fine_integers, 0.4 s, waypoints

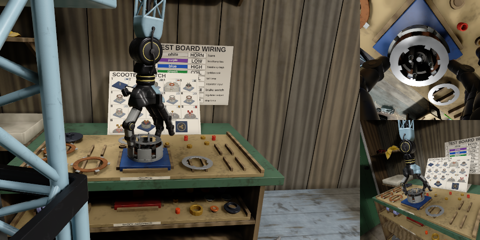R 528 -66 101, 1 0 -100, 89 -47 1, 99, tips 0 -63 175, 30 100 173, 0 60 178, -30 100 174. Camera -281 -303 405, 95 15 -28, 16 -99 4
52805,-6616,10122,26819,16198,109,9946,0,-6326,17533,3034,10009,17350,0,5951,17838,-3034,10024,17420

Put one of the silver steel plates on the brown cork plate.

52137,-5501,11342,26722,16298,61,10485,0,-6790,17529,3034,10506,17053,0,6292,17812,-3034,10520,17124
